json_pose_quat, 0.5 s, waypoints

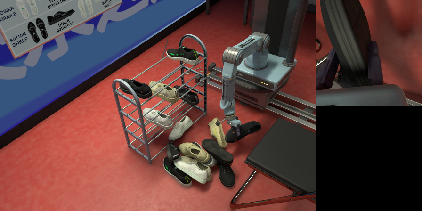R 549 135 148, 26 47 -84, -35 -77 -54, 46. Base. Camera 1731 731 1593, -50 -54 -67, -66 74 -10
{"arm": {"position": [0.549, 0.135, 0.148], "rotation": [0.268, -0.937, 0.209, -0.080], "gripper": 0.046}, "base": [0.000, 0.000, 0.000]}

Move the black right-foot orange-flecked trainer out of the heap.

{"arm": {"position": [0.544, 0.208, 0.095], "rotation": [0.346, -0.857, 0.322, -0.207], "gripper": 0.038}}
